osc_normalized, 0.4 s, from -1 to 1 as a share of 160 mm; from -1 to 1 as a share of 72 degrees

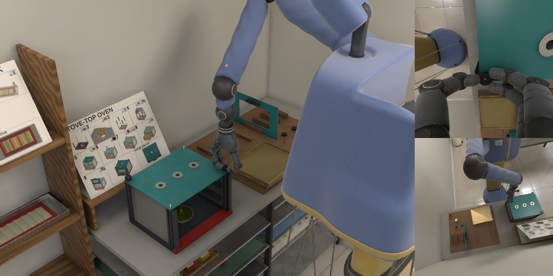R 540 3 224, 0 0 -100, 100 -10 0, 16, tips 0 -19 157, 15 19 160, -15 20 159. Base. Camera -582 1253 1440, 59 -60 -54, -72 -69 -2

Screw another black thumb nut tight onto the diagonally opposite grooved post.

[0.008, 0.007, -0.004, 0.000, 0.001, -0.507, 0.99, 0.000, 0.029, -0.019, 0.000, -0.028, -0.016, 0.000, -0.026, -0.015, 0.000, 0.000, 0.000]
